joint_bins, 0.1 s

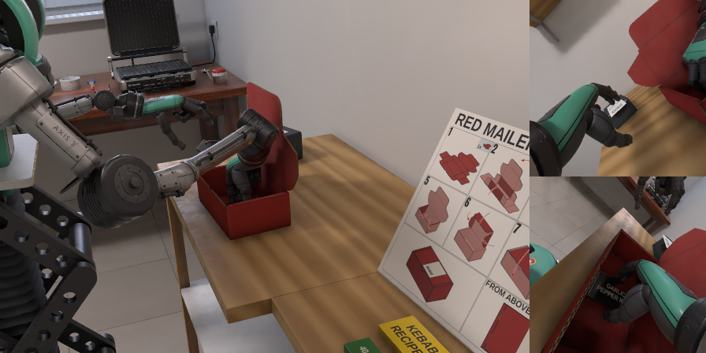R joints 34 13 -41 79 60 -75 -60, 450 20 20, 1 1 -100, -5 100 0, 67, tips 15 4 124, 24 85 125, 6 86 125, -10 42 58, -22 39 53. L joints -32 13 12 134 30 -28 -13, 407 258 123, 57 -7 -82, -81 10 -57, 73, tips 15 -3 125, 24 -91 126, 6 -91 125, -10 -40 67, -21 -39 59. Torso joints 306. Base. Camera 178 -1133 543, 25 90 -36, 95 -30 -8

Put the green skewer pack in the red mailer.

130 130 130 138 129 121 136 173 128 128 128 128 128 128 128 128 128 128 127 131 129 128 132 128 128 128 128 128 128 128 193 128 128 128 128 128 128 128 128 128 128 128 128 128 128 128 128 128 128 128
